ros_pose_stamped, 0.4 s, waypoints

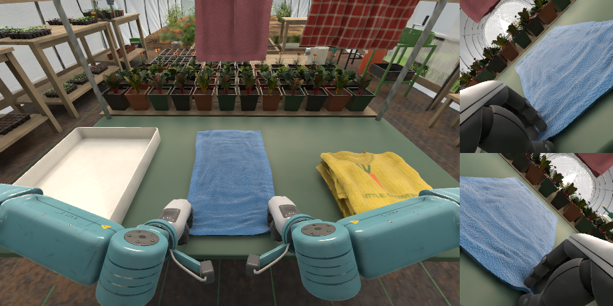R 445 -103 18, 16 0 -99, 99 0 16, 11, tips 15 32 125, 21 56 126, 4 59 126. L 439 102 18, 18 0 -98, -98 0 -18, 13, tips 16 -32 124, 21 -61 125, 4 -59 125. Base. Head 0 40. Camera 207 0 448, 77 0 -64, 0 -100 0
right_pose: {position: {x: 0.4454, y: -0.1025, z: 0.0183}, orientation: {x: 0.706, y: 0.704, z: 0.058, w: 0.059}}
right_gripper: {position: 0.0106}
right_thumb: {thumb_x: 0.0151, thumb_y: 0.0321, thumb_z: 0.1246}
right_index: {index_x: 0.0207, index_y: 0.0560, index_z: 0.1262}
right_middle: {middle_x: 0.0042, middle_y: 0.0593, middle_z: 0.1255}
left_pose: {position: {x: 0.4388, y: 0.1017, z: 0.0180}, orientation: {x: -0.706, y: 0.703, z: -0.062, w: 0.063}}
left_gripper: {position: 0.0127}
left_thumb: {thumb_x: 0.0157, thumb_y: -0.0324, thumb_z: 0.1244}
left_index: {index_x: 0.0210, index_y: -0.0611, index_z: 0.1251}
left_middle: {middle_x: 0.0039, middle_y: -0.0592, middle_z: 0.1254}
base: {forward: 0.0000, left: 0.0000, turn_left: 0.000}
head: {pan: 0.000, tilt: 0.699}

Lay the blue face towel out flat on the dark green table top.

right_pose: {position: {x: 0.4511, y: -0.1030, z: 0.0183}, orientation: {x: 0.706, y: 0.703, z: 0.058, w: 0.059}}
right_gripper: {position: 0.0000}
right_thumb: {thumb_x: 0.0152, thumb_y: 0.0410, thumb_z: 0.1244}
right_index: {index_x: 0.0207, index_y: 0.0468, index_z: 0.1248}
right_middle: {middle_x: 0.0042, middle_y: 0.0503, middle_z: 0.1252}
left_pose: {position: {x: 0.4437, y: 0.1017, z: 0.0181}, orientation: {x: -0.706, y: 0.703, z: -0.063, w: 0.063}}
left_gripper: {position: 0.0000}
left_thumb: {thumb_x: 0.0150, thumb_y: -0.0396, thumb_z: 0.1245}
left_index: {index_x: 0.0210, index_y: -0.0547, index_z: 0.1252}
left_middle: {middle_x: 0.0039, middle_y: -0.0502, middle_z: 0.1256}
